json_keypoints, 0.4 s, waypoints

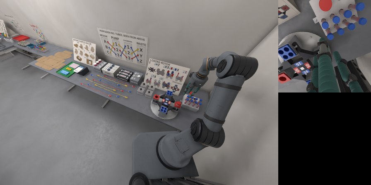R 473 -279 994, -1 2 -100, -19 -98 -2, 44. Base. Camera 15 165 1632, 61 -3 -79, -5 -100 0
{"arm": {"points": [475.1, -281.0, 1114.0, 479.6, -247.1, 994.6, 467.1, -310.0, 993.5]}, "base": [0.0, 0.0, 0.000]}

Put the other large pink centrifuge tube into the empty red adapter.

{"arm": {"points": [531.9, -365.2, 1079.2, 538.5, -333.5, 959.2, 526.1, -396.4, 959.1]}}
